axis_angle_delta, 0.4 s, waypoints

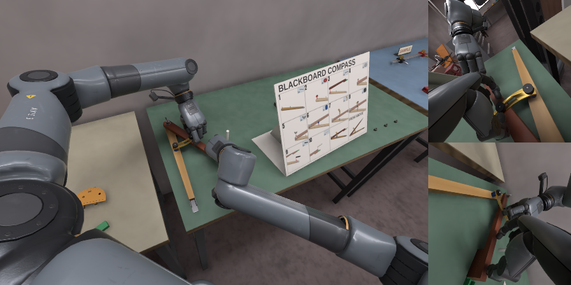R 496 171 49, 53 -13 -84, 36 93 8, 36, tips 17 11 123, 27 82 125, 6 44 75, -13 40 67. L 535 310 37, 0 1 -100, 47 88 0, 16, tips 17 -24 107, 26 -69 109, 6 -44 75, -13 -40 67. Base. Head 25 49. Camera 119 33 570, 60 28 -75, 42 -91 0

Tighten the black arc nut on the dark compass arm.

right position: 0.2 -0.3 -1.2; rotation: 0.04 0.85 -0.52 0.6; gripper: 3.5; thumb: 0.7 0.0 0.1; index: 0.0 0.1 0.1; middle: 0.0 0.0 0.0; ring: 0.0 0.0 0.0
left position: 0.4 0.4 -0.2; rotation: 0.00 0.00 1.00 50.4; gripper: 1.6; thumb: 0.0 0.0 0.0; index: 0.0 0.0 0.0; middle: 0.0 0.0 0.0; ring: 0.0 0.0 0.0
base: 0.0 0.0 0.0
